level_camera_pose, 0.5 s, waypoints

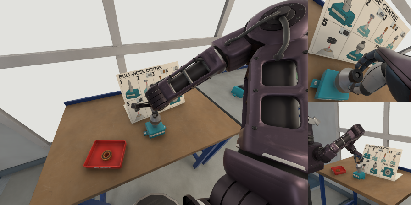R 3 368 332, 0 100 0, 3 0 100, 34, tips 12 16 104, 20 62 105, 5 63 105, -9 34 52, -18 33 46. Base. Camera 526, 0 67 74, 100 0 0
R501592333500600500503500600034t500500500i500500500m500500500r500500500l500500500 B500500500

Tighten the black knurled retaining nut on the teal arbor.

R501592333500600500504500600008t504538486i498478494m499479493l501500502
